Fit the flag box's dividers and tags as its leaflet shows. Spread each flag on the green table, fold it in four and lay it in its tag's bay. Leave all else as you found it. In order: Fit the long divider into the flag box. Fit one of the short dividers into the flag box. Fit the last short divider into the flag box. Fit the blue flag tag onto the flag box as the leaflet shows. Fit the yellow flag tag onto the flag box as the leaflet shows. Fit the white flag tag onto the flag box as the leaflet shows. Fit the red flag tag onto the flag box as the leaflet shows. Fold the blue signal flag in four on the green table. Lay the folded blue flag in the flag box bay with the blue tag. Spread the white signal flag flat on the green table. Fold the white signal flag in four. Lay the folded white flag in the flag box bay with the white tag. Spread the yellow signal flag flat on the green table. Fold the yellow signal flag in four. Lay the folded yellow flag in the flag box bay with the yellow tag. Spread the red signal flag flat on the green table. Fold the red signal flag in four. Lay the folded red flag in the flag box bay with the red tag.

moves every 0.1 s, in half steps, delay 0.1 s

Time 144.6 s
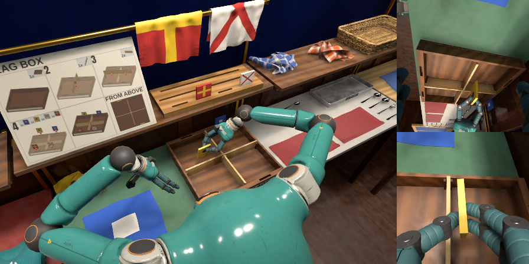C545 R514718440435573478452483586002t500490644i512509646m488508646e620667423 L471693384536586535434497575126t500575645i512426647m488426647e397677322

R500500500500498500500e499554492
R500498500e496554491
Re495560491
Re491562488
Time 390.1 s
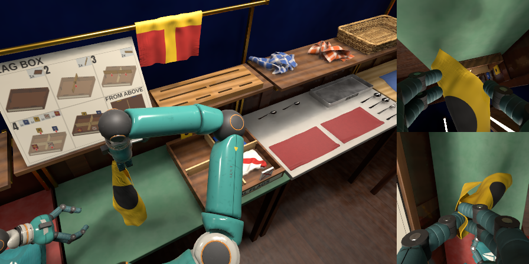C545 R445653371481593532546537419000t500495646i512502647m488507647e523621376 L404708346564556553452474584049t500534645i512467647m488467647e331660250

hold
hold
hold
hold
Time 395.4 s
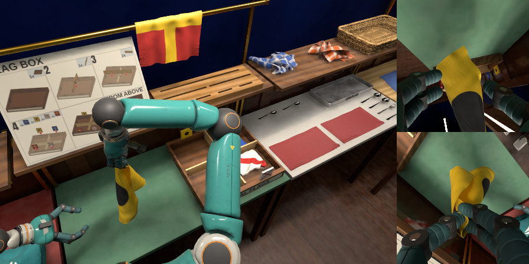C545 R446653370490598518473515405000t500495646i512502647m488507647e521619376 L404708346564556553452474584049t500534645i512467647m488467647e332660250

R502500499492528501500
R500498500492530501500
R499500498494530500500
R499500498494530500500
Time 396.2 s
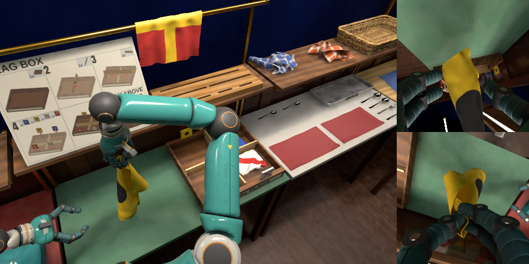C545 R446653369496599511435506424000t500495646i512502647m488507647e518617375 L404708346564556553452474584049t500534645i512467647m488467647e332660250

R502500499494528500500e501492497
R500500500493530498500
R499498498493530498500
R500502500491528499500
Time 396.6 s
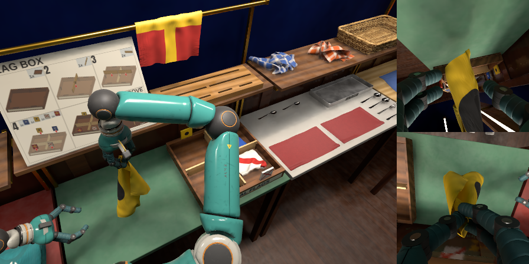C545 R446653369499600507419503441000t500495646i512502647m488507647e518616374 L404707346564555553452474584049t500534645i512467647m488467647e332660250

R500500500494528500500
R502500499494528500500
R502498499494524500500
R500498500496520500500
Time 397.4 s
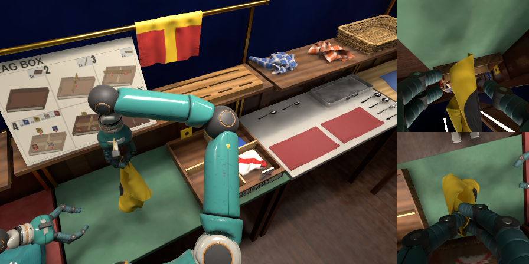C545 R446653369500600500406500466000t500495646i512502647m488507647e518616374 L404708346564555553452474584049t500534645i512467647m488467647e332660250

hold
hold
hold
hold
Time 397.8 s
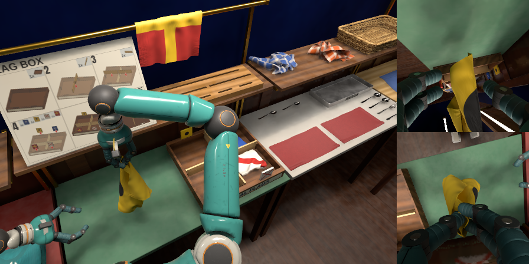C545 R446653369500600500406500467000t500495646i512502647m488507647e518616374 L404708346564555553452474584049t500534645i512467647m488467647e332660250

hold
hold
hold
hold
L504500500500500494500t500495500i500505500m500505500
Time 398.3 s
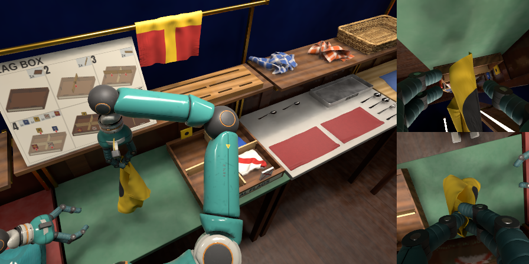C545 R446653369500600500406500466000t500495646i512502647m488507647e518616374 L404708346564556553452474584049t500534645i512467647m488467647e332660250

L509500501497498486500
L513500501494494479500t500495500i500505500m500505500
L517500504494492474500t500498500i500502500m500501500
L519500504493494471500t500495499i500504499m500504499
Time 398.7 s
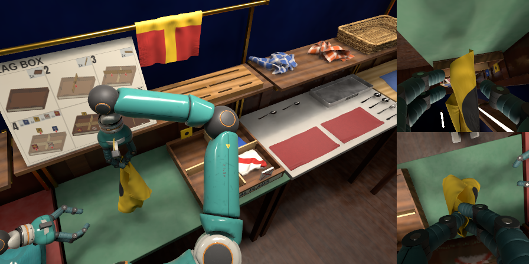C545 R446653369500600500406500466000t500495646i512502647m488507647e518616374 L406707346568549554447483583040t500529645i512471647m488472647e332665250

L520498503492494469500t500499500i500502500m500501500
L520500503492492469500t500496499i500504499m500504499
L520500503493492471500t500501500i500501500m500500501
L522500502493492471500e509556495
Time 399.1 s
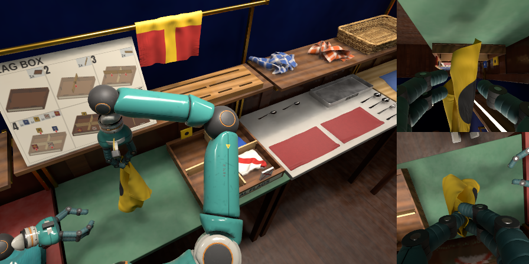C545 R446653369500600500406500466000t500495646i512502647m488507647e518616374 L411707347575536555441500581034t500526645i512475646m488475646e333674249

Re503496497 L522498502492492469500e512566491
L520500503492492469500t500501501e517568489
L520496503493492471500e520560490
L522500502493492471500
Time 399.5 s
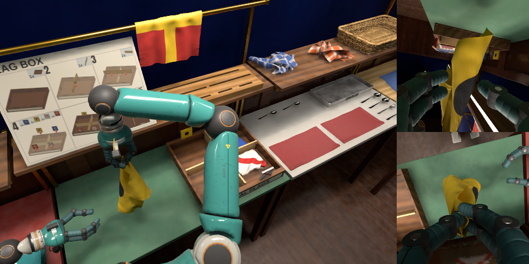C545 R446652369500600500406500467000t500495646i512502647m488507647e518615374 L416706348578522558438518576036t500527645i512475646m488474647e336688247

L522504502492492469500
L520500503492492469500
L522500502492492469500
L522498502492492469500e536566488
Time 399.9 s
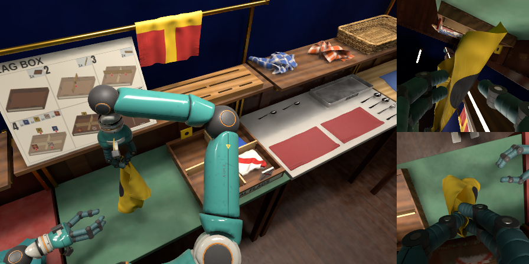C545 R446653369500600500406500466000t500495646i512502647m488507647e518615374 L420706349578508562440537571036t500528646i512475646m488474647e341699245

L522498502492492469500e544568485
L522500502493492471500e542560488
L523500504493492471500e541552490
L522502502492492469500e541550490
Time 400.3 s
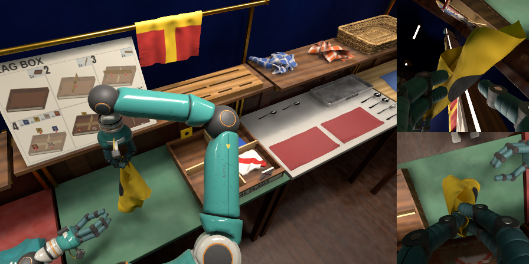C545 R446653369500600500406500467000t500495646i512502647m488507647e518615374 L426705349574492567448556564036t500528646i512475646m488474647e350713243

L522498502492492469500
L524500501493492471500
L524500501493492471500
L524500501492492469500
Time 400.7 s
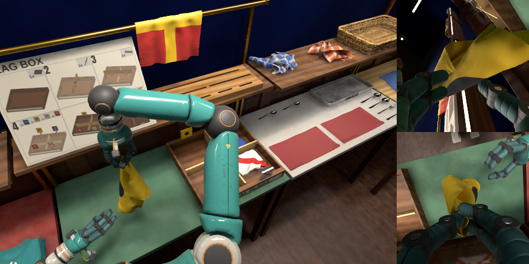C545 R446653369500600500406500466000t500495646i512502647m488507647e518615374 L430704350568482571457569559036t500528646i512475646m488474647e360723240

L522498502492492469500
L522498502493492471500
L523500504493492471500
L525500503492494469500
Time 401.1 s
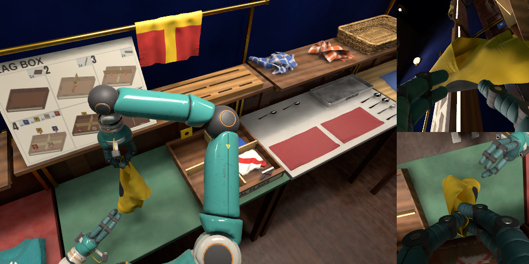C545 R446653369500600500406500466000t500495646i512502647m488507647e518615374 L435704351558472576471580552036t500528646i512475646m488474647e374732237

L524498501492492469500
L524498501493492471500
L524498501493492471500
L522500502493492471500
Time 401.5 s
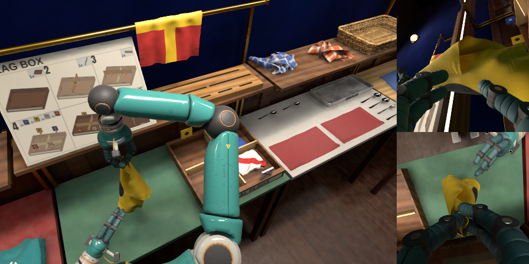C545 R446653369500600500406500466000t500495646i512502647m488507647e518615374 L439703351546464581488588546036t500528646i512475646m488474647e390739234

L522500502493492471500
L522498502492494473500
L522498502492494475500
L518498502494494479500
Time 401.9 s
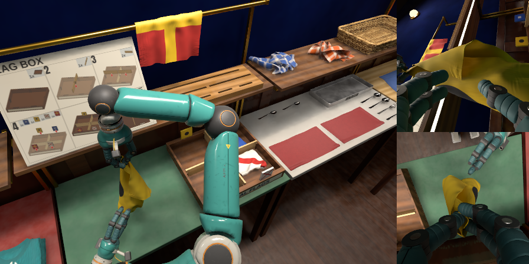C545 R446653369500600500406500466000t500495646i512502647m488507647e518615374 L444702352534460585504591541036t500528646i512475646m488474647e407742231

L511500502496496484500
hold
hold
L500500500500500500500
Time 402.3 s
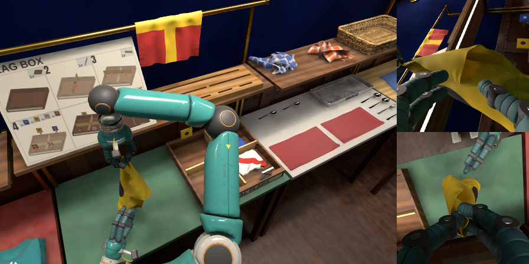C545 R446653369500600500406500466000t500495646i512502647m488507647e518615374 L446702352528459587512591539036t500528646i512475646m488474647e414742230

hold
hold
L502496506
L505490513
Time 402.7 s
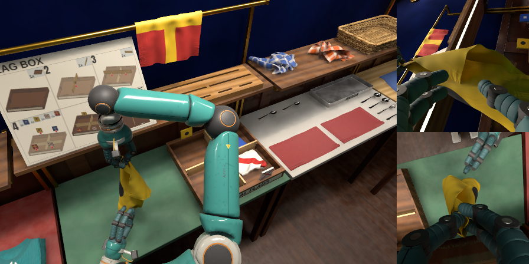C545 R446653369500600500406500466000t500495646i512502647m488507647e518615374 L446702353528459587512591539036t500528646i512475646m488474647e414742230

L506484521
L506480526
L506478528
L508478527
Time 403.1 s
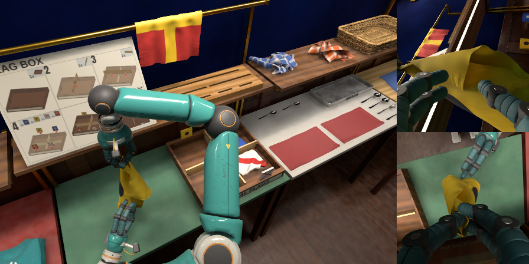C545 R446653369500600500406500466000t500495646i512502647m488507647e518615374 L447698358528459587512591539036t500528646i512475646m488474647e412742238

L508480527
L508482527
L507486523
L506490515
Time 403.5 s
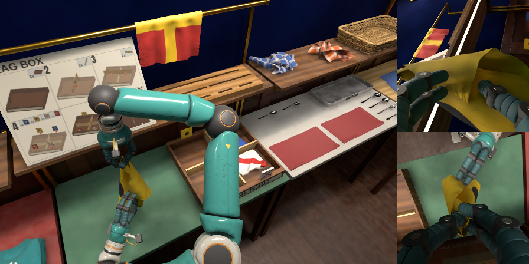C545 R446653369500600500406500466000t500495646i512502647m488507647e518615374 L449694363528459587512591539036t500528646i512475646m488474647e410742245

L503496507
hold
hold
hold
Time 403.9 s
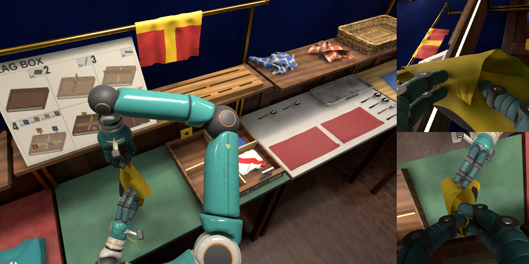C545 R446653369500600500406500466000t500495646i512502647m488507647e518615374 L449693364528460587512591539036t500528646i512475646m488474647e410742247

hold
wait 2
Lt500495500i500504501m500505500
Lt500494500m500506500
Lt500494500i500505500m500506500
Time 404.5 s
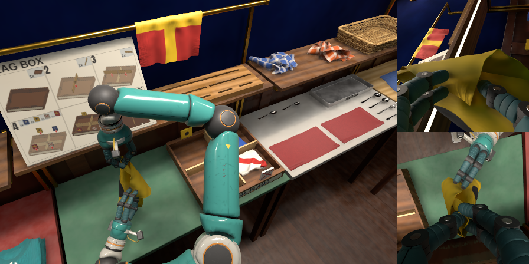C545 R446653369500600500406500466000t500495646i512502647m488507647e518615374 L449693364528459587512591539029t500524646i512477647m488477647e410742247

Lt500494500i500506500m500506500
Lt500494500i500506500m500506500
Lt500494500i500506500m500506500
Lt500494500i500506500m500506500
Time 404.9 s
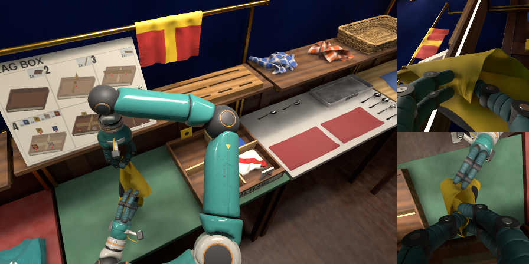C545 R446653369500600500406500466000t500495646i512502647m488507647e518615374 L449694364528460587512591539016t500517646i512483647m488484647e410742247

Lt500494500i500506500m500506500
Lt500494500i500506500m500506500
Lt500494499i500506499m500507499
Lt500494499i500507499m500507499
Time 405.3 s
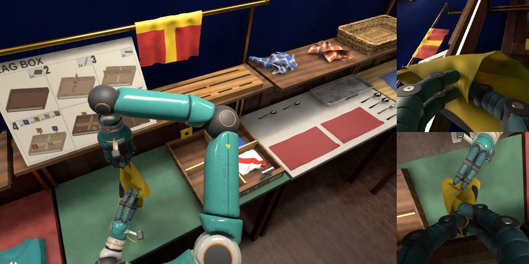C545 R446653369500600500406500466000t500495646i512502647m488507647e518615374 L449694364528460587512591539001t500509646i512490647m488491647e410742247

Lt500495500i500506500m500506500
Lt500496500i500505500m500505500
Lt500495500i500506500m500506500
Lt500496498i500504498m500504498
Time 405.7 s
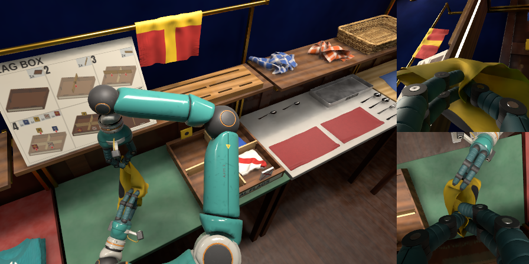C545 R446653369500600500406500466000t500495646i512502647m488507647e518615374 L449694364528460587512591539000t500507647i512494648m488494648e410742247

Lt500491496i500508496m500508496
Lt500486494i500511495m500512495
Lt500485494i500512495m500512495
hold
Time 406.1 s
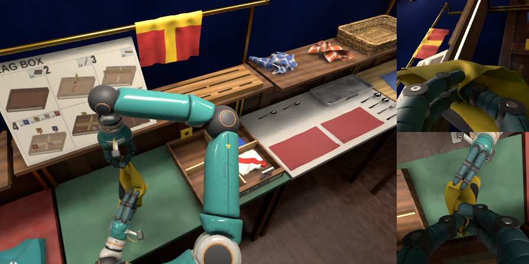C545 R446653369500600500406500466000t500495646i512502647m488507647e518615374 L449693364528460587512591539000t500506647i512495648m488495648e410742247

hold
Lt500487493
hold
hold
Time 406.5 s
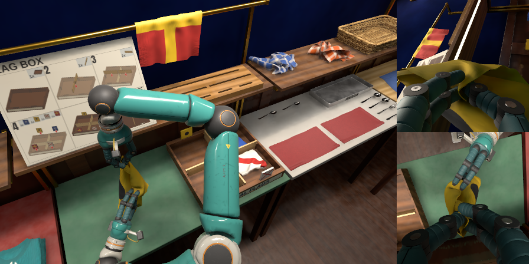C545 R446653369500600500406500466000t500495646i512502647m488507647e518615374 L449693364528459587512591539000t500506646i512495648m488495648e410742247

hold
hold
hold
hold
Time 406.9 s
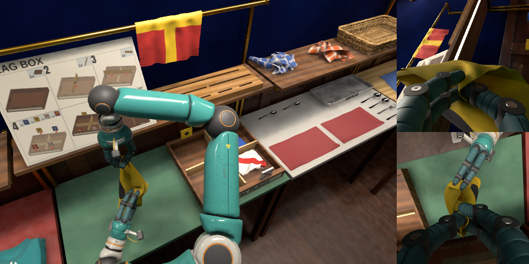C545 R446653369500600500406500466000t500495646i512502647m488507647e518615374 L449693364528460587512591539000t500506646i512495648m488495648e410742247

hold
hold
hold
hold
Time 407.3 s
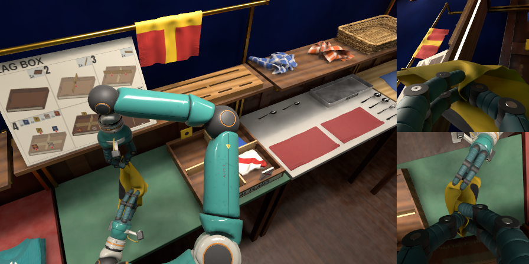C545 R446653369500600500406500466000t500495646i512502647m488507647e518615374 L449693364528460587512591539000t500506646i512495648m488495648e410742247

hold
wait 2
R500500500500508500500 L493496494496504501500
R502502499498516501500 L486494491493508503500
R501502497498522501500 L479492485488514507500
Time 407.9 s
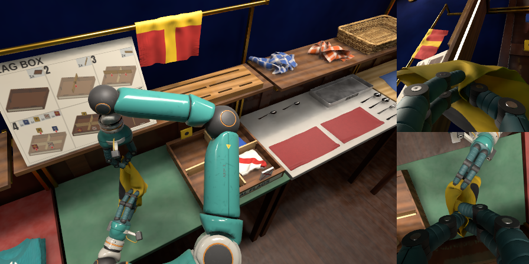C545 R446653369500600500403500474000t500495646i512502647m488507647e519615374 L448693363532463587512593535000t500506646i512495648m488495648e402741248

R501502497500526500500 L476490482486516508500e348456533
R500502496500528500500 L473488480484518508500e343434537
R502504495499530498500 L473490480482518509500e353418535
R503502497499532498500 L473490480483520511500e366404530
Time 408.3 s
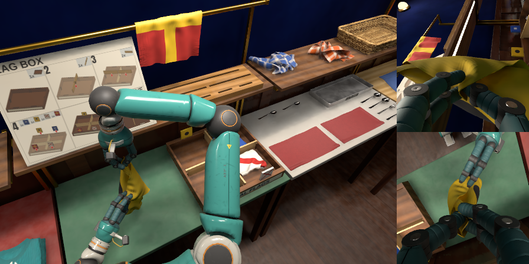C545 R447653368500600500400500492000t500495646i512502647m488507647e519614373 L443692359544476586510597523000t500506646i512495648m488495648e370728255

R501502497500532500500 L472490479483520511500e381394525
R501502497500530500500 L472488479482520509500e394386520
R503502497500530500500 L475490480482520509500e409382514
R503502497500532500500 L475490480485518510500e424382508
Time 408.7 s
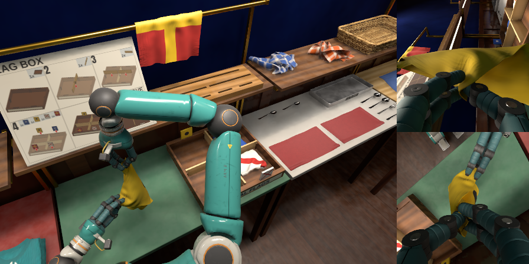C545 R447654367500600500401500515000t500495646i512502647m488507647e520613372 L438690354558491581504600508000t500506646i512495648m488495648e347705259

R503502497500532500500 L476488482485518512500e439384502
R501504497500530500500 L477488485491516516500e453394501
R501502497500530500500 L480486488500514522500e466404500
R503504497498530501500 L483488489505514524500e476414499
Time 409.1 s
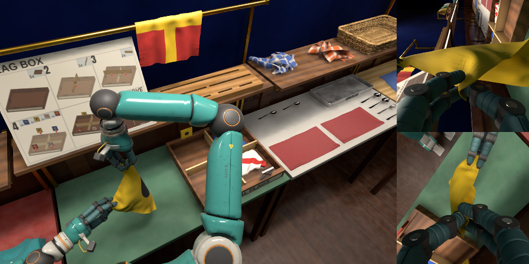C545 R448655367500600500407500538000t500495646i512502647m488507647e521612372 L433688351567503574493600502000t500506646i512495648m488495648e336682259

R502502495498530501500 L484486491505514524500e482418498
R500502496500532500500 L484486493505512524500e487424499
R501504497499532498500 L486486492508512525500e490428497
R501502497500530500500 L486486491508512525500
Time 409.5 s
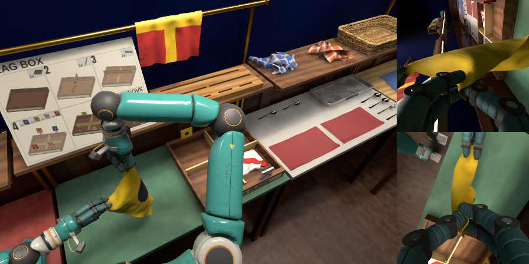C545 R448655366500600500419500559000t500495646i512502647m488507647e521611371 L430685349573512568476597509000t500506646i512495647m488495648e333666259

R503502497500530500500 L484486491506512526500
R503504497500532500500 L486488491505512524500
R501502497500532500500 L486486491507514523500
R501502497500530500500 L486486491508514525500e503456490
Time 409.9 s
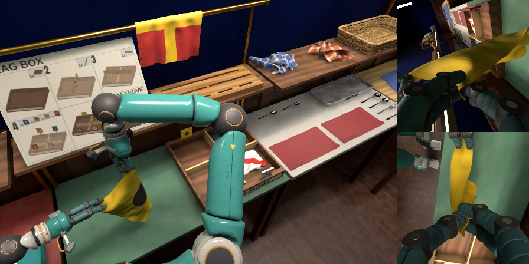C545 R448656365500600500435500576000t500495646i512502647m488507647e522610370 L426683346575522562460590516000t500506646i512496647m488495648e332653257

R500502496500530500500 L486486492506512526500e503460490
R503502497500532500500 L486488492506512526500e503464490
R503504497497532499500 L484486491505512524500e501472487
R503504497497530499500 L486486491507512523500e502474489
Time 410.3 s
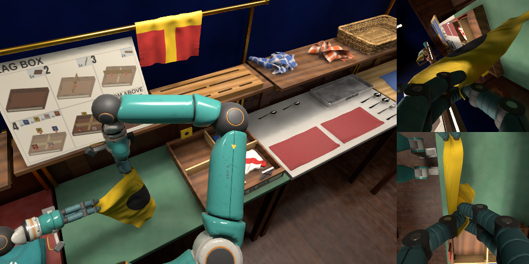C545 R449657364500600500454500589000t500495646i512502647m488507647e523609369 L423680344576534556446580524000t500506646i512496647m488495648e333646254

R502502495500530500500 L486486492508512525500
R502504495500530500500 L487486490506512526500
R503506497500530500500e503490492 L486486491505512524500
R501506497500532500500 L486486492507512523500
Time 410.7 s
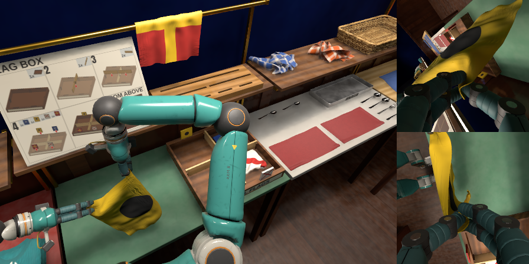C545 R449658363500600500475500597000t500495646i512502647m488507647e524607368 L420678342573545551435568533000t500506646i512496647m488495648e334640252

R500504496500532500500 L488486492509514522500
R502504495500530500500 L491486493511514522500
R503504497500530500500 L492486495512514521500
R503504497500530500500 L494486496512516521500
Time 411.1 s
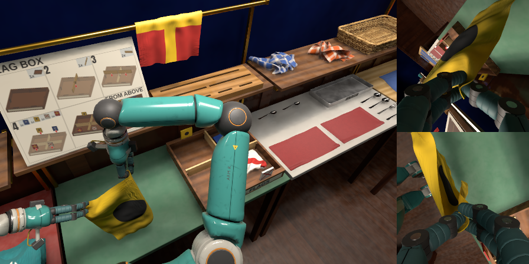C545 R450658363500600500498500600000t500495646i512502647m488507647e525606367 L417675341570553548429554545000t500506646i512497647m488495648e334637251

R502504495499532498500 L494486496512516519500
R502504495497532499500 L494486496512516519500
R500506496498530501500 L494484496514516518500
R503504497500530500500 L496486495514516518500
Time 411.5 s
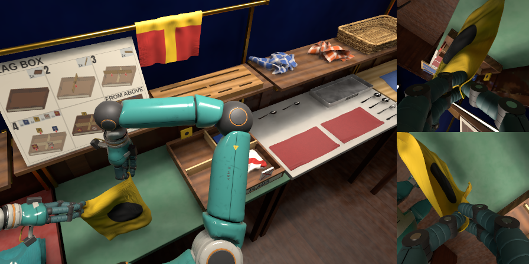C545 R450660362500600499522501598000t500495646i512502647m488507647e525606367 L416672340568558544429539559000t500505646i512497647m488495648e335636251

R503504497500530500500e503490492 L494486496512516519500
R503504497500532500500 L493486494512514521500
R502504495500532500500 L493486494514514520500
R502506495499530498500 L494486496512516519500
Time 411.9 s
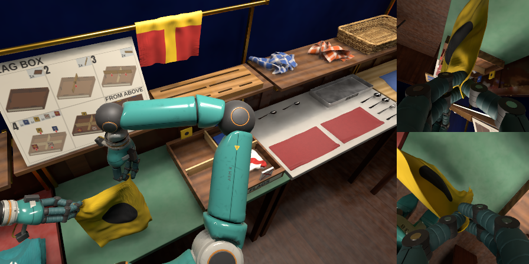C545 R451661361500600500546500589000t500495646i512502647m488507647e526604365 L414669338563564543432520571000t500505646i512498647m488495648e335634251

R501504497500530500500 L494484496512516519500e506484504
R501504497500532500500 L496486495514516518500
R502504495500532500500 L495486493514516518500
R502504495500530500500 L493486494512516521500
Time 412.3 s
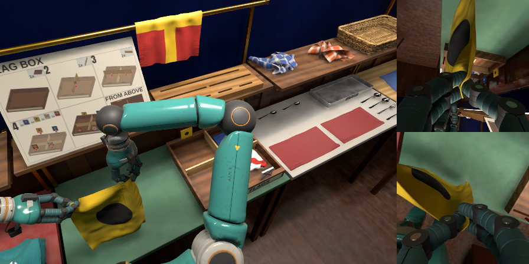C545 R451661360500600500564500577000t500495646i512502647m488507647e526603365 L413666337560568542439506579000t500505646i512498647m488495648e336632251

R503504497500530500500 L494486496512514521500
R503504497500528500500e501490491 L494488496511514517500
R503504497498526501500 L496488495510514515500
R501504497498520501500 L497490497510510513500
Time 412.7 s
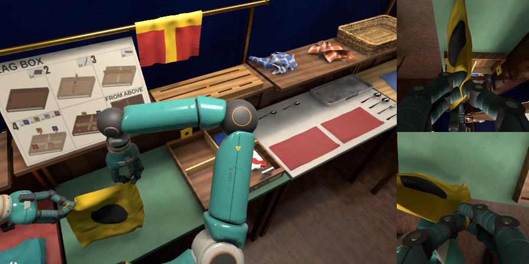C545 R452662359500600500580500561000t500495646i512502647m488507647e527601363 L412663336554573542449489585000t500505646i512498646m488495648e336630251

R502502499500514500500 L497494499506508510500
R499500498500508500500 L497496499m500512494
hold
hold
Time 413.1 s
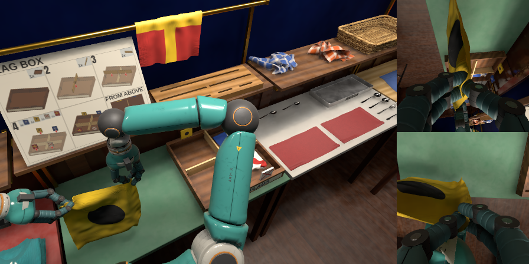C545 R452663359500600500583500556000t500495646i512502647m488507647e527601363 L411662336553574542452486586000t500505646i512498646m488495648e337630252

hold
hold
hold
hold
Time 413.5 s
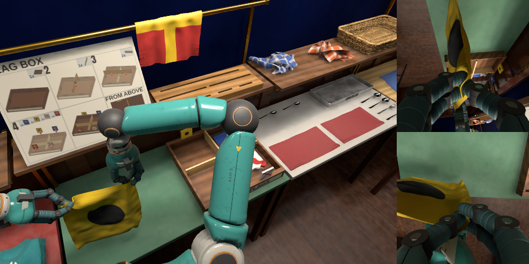C545 R452663359500600500582500557000t500495646i512502647m488507647e527601363 L411662336553574542451486586000t500505646i512498646m488495648e337630252

hold
hold
hold
hold
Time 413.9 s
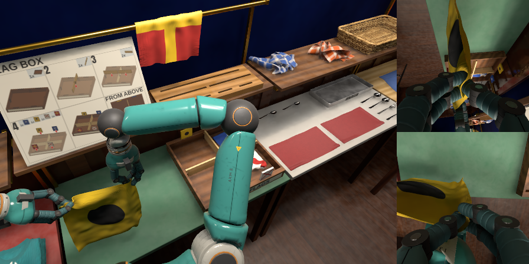C545 R452663359500600500582500557000t500495646i512502647m488507647e527601363 L411662336553574542451486586000t500505646i512498646m488495648e337630252

hold
hold
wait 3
B500497500
B499491500
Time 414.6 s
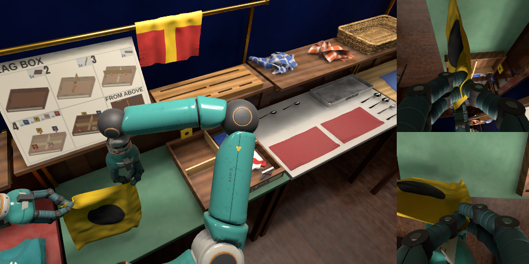C545 R452663359500600500582500557000t500495646i512502647m488507647e527601363 L411662336553574542451486586000t500505646i512498646m488495648e337630252

B497483500
R505500502500500500500 B496477499
R507500502 B496472499
L503500501 B496468499
